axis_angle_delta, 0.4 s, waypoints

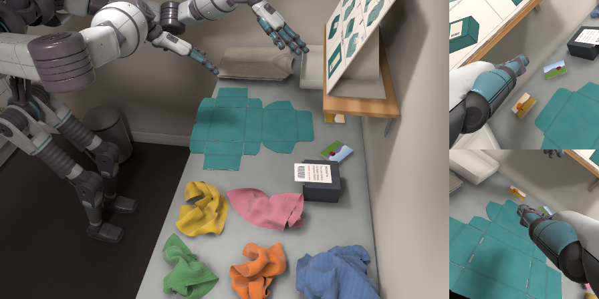R 598 72 1034, 0 0 -100, 100 0 0, 34, tips 76 126 93, 37 172 126, 6 188 128. L 905 189 1081, -1 0 -100, -94 35 1, 34, tips 74 -128 91, 37 -175 122, 6 -190 126. Base. Camera 1023 -957 1728, -19 68 -71, 98 21 -7

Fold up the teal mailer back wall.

right position: 2.0 -2.3 -1.9; rotation: -0.10 -0.04 0.99 7.0; gripper: 3.4; thumb: -0.4 0.2 -0.1; index: 0.1 0.5 -0.6; middle: 0.0 0.1 -0.2
left position: -2.3 -0.8 -2.5; rotation: 0.24 -0.67 0.70 2.5; gripper: 3.5; thumb: -0.1 0.0 0.0; index: 0.0 -0.3 -0.5; middle: 0.0 0.0 0.0
base: 0.0 0.0 0.0
